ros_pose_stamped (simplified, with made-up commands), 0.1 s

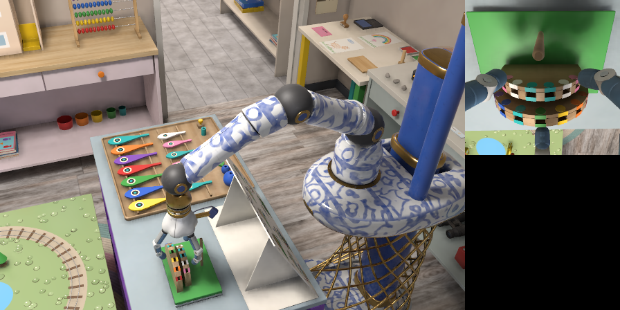R 631 79 105, 0 0 -100, 53 85 0, 82, tips 0 -49 146, 42 24 147, -43 24 147. Base. Camera 836 960 1140, -29 -73 -62, -94 35 2
pose: {position: {x: 0.6305, y: 0.0793, z: 0.1054}, orientation: {x: 0.274, y: 0.962, z: -0.001, w: 0.002}}
gripper: {position: 0.0817}
thumb: {thumb_x: 0.0000, thumb_y: -0.0487, thumb_z: 0.1465}
index: {index_x: 0.0422, index_y: 0.0242, index_z: 0.1467}
middle: {middle_x: -0.0427, middle_y: 0.0245, middle_z: 0.1467}
base: {forward: 0.0000, left: 0.0000, turn_left: 0.000}

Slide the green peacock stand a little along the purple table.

pose: {position: {x: 0.6307, y: 0.0794, z: 0.0831}, orientation: {x: 0.274, y: 0.962, z: -0.001, w: 0.002}}
gripper: {position: 0.0820}
thumb: {thumb_x: 0.0000, thumb_y: -0.0481, thumb_z: 0.1466}
index: {index_x: 0.0426, index_y: 0.0243, index_z: 0.1467}
middle: {middle_x: -0.0423, middle_y: 0.0244, middle_z: 0.1467}
